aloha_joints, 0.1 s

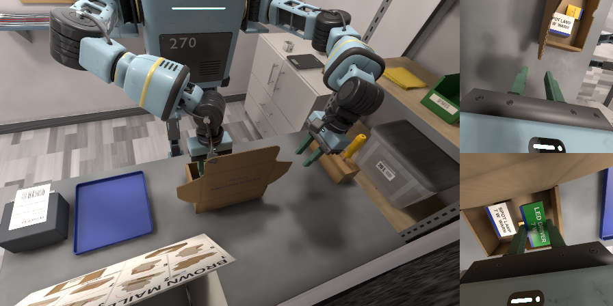R joints 111 17 -113 82 94 -67 65, 542 -82 121, 15 1 -99, -1 -100 -1, 39. L joints 109 21 -103 51 116 -80 -64, 617 167 201, -2 -27 -96, -100 2 2, 34. Torso joints 500. Base. Camera 904 -222 673, -57 31 -76, 34 93 12
[1.906, 0.371, -1.800, 0.897, 2.029, -1.397, -1.116, 0.30, 1.934, 0.301, -1.977, 1.432, 1.641, -1.167, 1.130, 0.35, 0.500, 0.000, 0.000, 0.000]

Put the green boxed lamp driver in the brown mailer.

[1.907, 0.371, -1.800, 0.897, 2.029, -1.397, -1.116, 0.30, 1.935, 0.302, -1.976, 1.433, 1.641, -1.169, 1.138, 0.31, 0.500, 0.000, 0.000, 0.000]
